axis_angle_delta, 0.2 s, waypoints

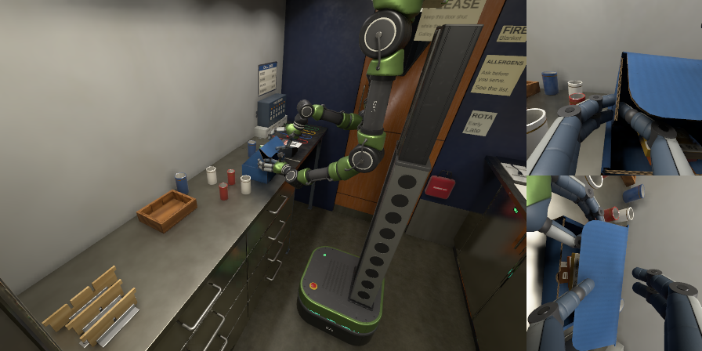R 510 5 1081, 78 27 -57, 53 19 82, 52, tips 0 -37 146, 12 33 146, -12 33 146. L 542 103 1000, 100 -2 0, -2 -100 0, 0, tips 0 10 145, 12 -5 145, -12 -6 144. Base. Camera 36 1093 1580, 38 -77 -51, -89 -45 2

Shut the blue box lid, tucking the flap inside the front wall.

right position: -0.5 -0.1 0.7; rotation: 0.14 0.99 0.05 0.3; gripper: 5.4; thumb: 0.0 -0.1 0.0; index: 0.0 0.0 0.0; middle: 0.0 0.0 0.0
left position: 0.0 0.0 0.0; rotation: 0.17 0.97 -0.14 0.5; thumb: 0.0 -0.9 -0.4; index: 0.0 1.2 -0.6; middle: 0.0 0.8 -0.4
base: 0.0 -0.1 0.0
